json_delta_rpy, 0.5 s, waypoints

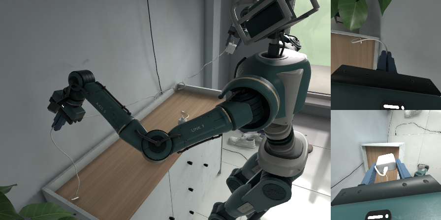R 352 -546 390, 39 -12 -91, -91 -22 -36, 53. L 595 545 388, 56 30 -77, 82 -9 56, 3. Base. Camera -104 895 809, 49 -71 -50, -84 -53 -8

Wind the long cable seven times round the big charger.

{"right": {"position": {"x": -4.3, "y": -12.5, "z": -2.0}, "rotation": {"roll": -1.0, "pitch": -2.7, "yaw": -0.4}, "grip": 0.41}, "left": {"position": {"x": 0.0, "y": 0.1, "z": 0.0}, "grip": 0.04}, "base": {"forward": -0.2, "left": 0.3, "turn_left": 0.0}}
